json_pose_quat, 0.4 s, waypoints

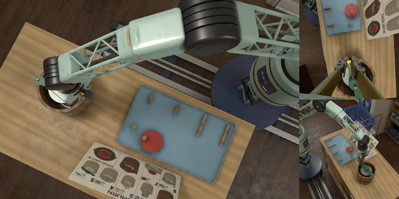R 896 -218 236, -1 1 -100, 88 48 0, 14. Base. Camera 738 70 1506, -6 -13 -99, -93 37 1
{"arm": {"position": [0.896, -0.218, 0.236], "rotation": [0.004, -0.511, -0.860, -0.001], "gripper": 0.014}, "base": [0.000, 0.000, 0.000]}

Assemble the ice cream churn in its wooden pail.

{"arm": {"position": [0.898, -0.220, 0.237], "rotation": [0.002, -0.755, -0.656, 0.001], "gripper": 0.000}}
